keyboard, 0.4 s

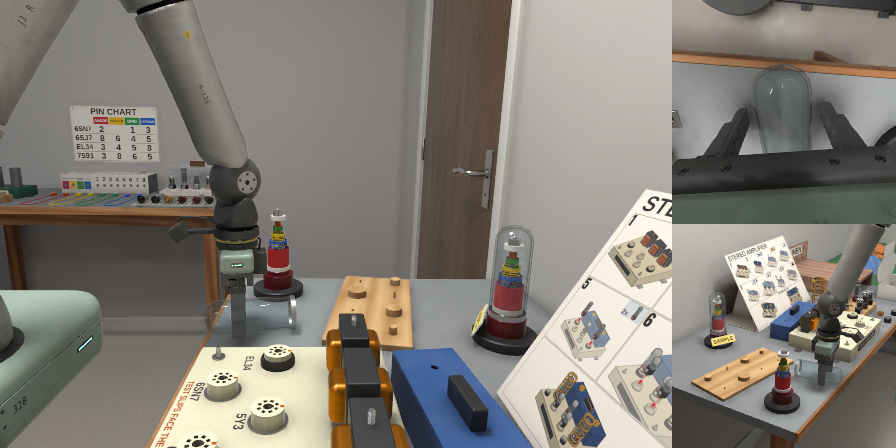R -150 301 669, 0 100 0, -20 0 98, 77. Camera 1125, 0 21 98, 100 -2 0

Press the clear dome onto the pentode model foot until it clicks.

> x29
